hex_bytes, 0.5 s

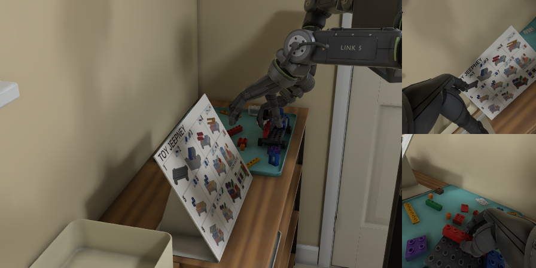R 219 728 1661, -15 92 -37, -96 -5 27, 11, tips 12 26 104, 19 51 105, 6 50 106, -9 36 47, -18 35 43. L 117 451 1064, 0 100 0, 95 0 -32, 81, tips 13 10 103, 18 -89 104, 3 -90 105, -11 -90 102, -24 -88 86. Base. Camera 1570, 0 41 91, 100 1 0

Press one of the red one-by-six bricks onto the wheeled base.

7DF7FD8197F47FD7FFFFF800800800800800800800800800800800800800800800800800800800800800000800800800800800800800800800800800800800800800800800800
